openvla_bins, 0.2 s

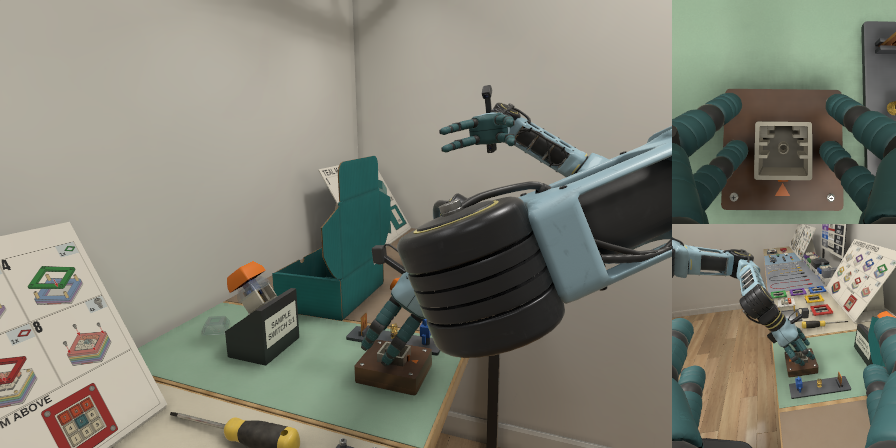R 287 -179 916, -51 32 -80, -84 1 54, 112, tips 19 -66 131, 19 66 131, -19 66 131, -19 -66 131. L 79 179 701, -43 81 40, 44 -21 88, 53, tips 19 34 131, 19 -35 131, -19 -34 132, -19 34 132. Base. Camera 378, -5 -98 -21

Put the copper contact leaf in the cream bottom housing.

128 128 128 128 128 128 255 128 128 128 128 128 128 128 128 128 128 128 128 124 110 134 128 128 128 102 128 135 127 128 122 127 128 123 127 128 133 127 128 128 128
